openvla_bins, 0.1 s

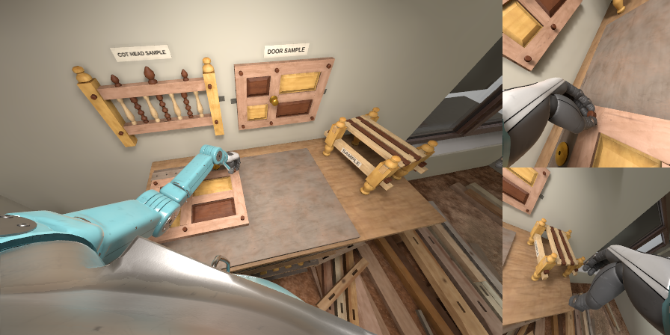R 549 24 354, 9 48 87, 41 -81 41, 58, tips 15 11 125, 21 84 126, 5 84 126. L -87 10 834, 0 64 77, -48 67 -56, 9, tips 15 -34 124, 24 -58 125, 7 -58 125. Base. Head 19 50. Camera 703, 0 -64 -77

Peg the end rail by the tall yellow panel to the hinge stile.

128 128 128 128 128 128 155 128 128 128 128 128 128 128 128 128 128 128 128 128 128 128 0 128 129 128 129 127 129 127 127 128 128 128 128 128 128
